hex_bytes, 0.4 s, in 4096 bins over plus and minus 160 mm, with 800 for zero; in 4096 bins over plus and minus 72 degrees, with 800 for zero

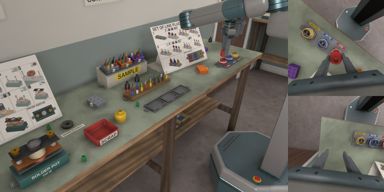R 709 513 1758, 0 100 0, -70 0 -72, 60. L 535 561 1493, 0 100 0, 1 0 -100, 49. Base. Camera 651, 0 52 86, 100 0 0

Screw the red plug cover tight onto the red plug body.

80080080080080080088880180A88C7FE7F3800A85800800800
